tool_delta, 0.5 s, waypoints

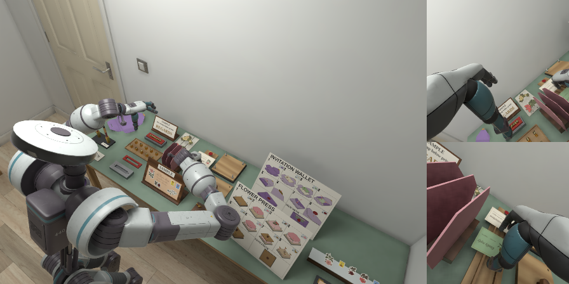R -64 1419 1105, 1 100 0, 54 -1 84, 55, tips 22 7 153, 21 110 155, 8 54 93. L -335 1109 1198, 19 94 27, -68 32 -66, 119, tips 21 14 152, 30 -130 154, 6 -130 154. Base. Camera 1466, 3 73 68, 100 -4 0

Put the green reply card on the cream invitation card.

R498502522500500502500i500500500m500500501 L500500500 B500500500
